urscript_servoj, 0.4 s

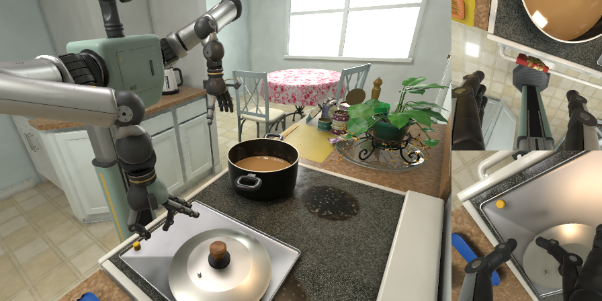R joints 114 68 -125 111 -75 3 74, 459 -406 90, 2 -1 -100, 55 84 0, 30, tips 0 -25 145, 23 102 129, 0 22 147, -23 102 130. L joints 122 28 -105 127 -73 22 -82, 400 94 219, 0 0 -100, 0 -100 0, 126, tips 0 76 145, 23 -74 147, 0 -74 147, -23 -74 147. Torso joints 832. Base. Camera 850 -762 550, -40 80 -45, 91 42 -6
servoj([1.9878, 1.1874, -2.1810, 1.9297, -1.3012, 0.0485, 1.2853]) # right
rq_move(195) # right
set_thumb([0.000, -0.025, 0.145]) # right
set_index([0.023, 0.102, 0.129]) # right
set_middle([0.000, 0.022, 0.147]) # right
set_ring([-0.023, 0.102, 0.130]) # right
servoj([2.1211, 0.4939, -1.8336, 2.2178, -1.2824, 0.3875, -1.4248]) # left
rq_move(0) # left
set_thumb([0.000, 0.076, 0.145]) # left
set_index([0.023, -0.074, 0.147]) # left
set_middle([0.000, -0.074, 0.147]) # left
set_ring([-0.023, -0.074, 0.147]) # left
set_torso([0.832])
set_base([0.000, 0.000, 0.0000])

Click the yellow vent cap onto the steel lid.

servoj([1.9979, 1.3883, -2.2037, 2.1247, -1.3394, -0.0551, 0.8648]) # right
rq_move(198) # right
set_thumb([0.000, -0.024, 0.145]) # right
set_index([0.023, 0.103, 0.129]) # right
set_ring([-0.023, 0.102, 0.129]) # right
servoj([2.1203, 0.4939, -1.8351, 2.2165, -1.2825, 0.3861, -1.4267]) # left
set_base([0.000, 0.000, -0.0003])
